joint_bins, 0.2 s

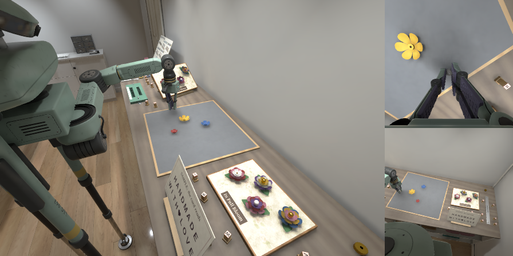R joints -90 101 82 98 78 96 122, 621 324 915, 0 0 -100, -74 67 0, 11. Torso joints 618. Base. Camera 397 -567 1406, 29 76 -58, 92 -38 -4

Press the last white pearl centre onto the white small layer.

128 130 126 127 126 130 128 0 128 128 128 128
